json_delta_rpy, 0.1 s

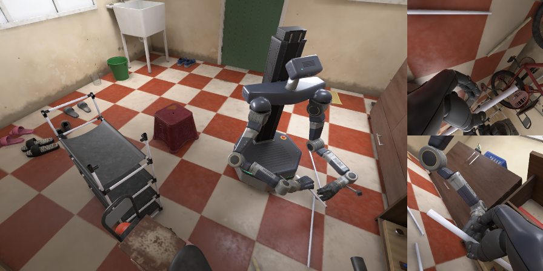R 434 17 337, 5 61 -79, -16 79 59, 7, tips 16 34 124, 23 56 126, 7 55 126, -10 43 56, -22 41 51. L 497 71 320, 4 -95 32, -16 31 94, 32, tips 15 -23 125, 23 -71 125, 7 -70 125, -10 -40 66, -21 -39 60. Base. Camera 959 -793 1392, -72 19 -67, 25 97 1

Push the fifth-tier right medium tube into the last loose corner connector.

{"right": {"grip": 0.00}, "left": {"position": {"x": -1.1, "y": -13.0, "z": 1.3}, "rotation": {"roll": 0.2, "pitch": 1.2, "yaw": -0.5}}}
